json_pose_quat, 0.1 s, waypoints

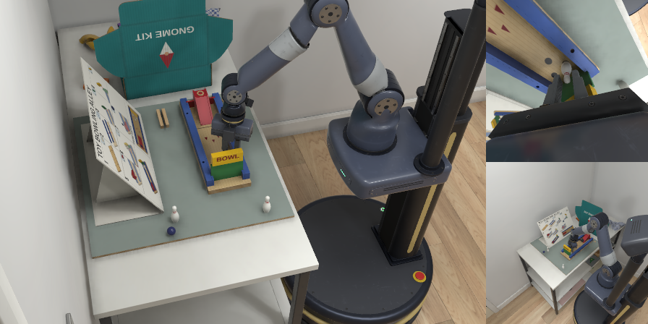R 490 -27 87, 7 12 -99, -87 49 0, 22. Base. Camera 824 1198 1409, -20 -65 -73, -96 27 2
{"arm": {"position": [0.490, -0.027, 0.087], "rotation": [0.060, -0.503, 0.862, 0.035], "gripper": 0.022}, "base": [0.000, 0.000, 0.000]}

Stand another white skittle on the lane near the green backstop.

{"arm": {"position": [0.490, -0.027, 0.091], "rotation": [0.061, -0.503, 0.862, 0.031]}}
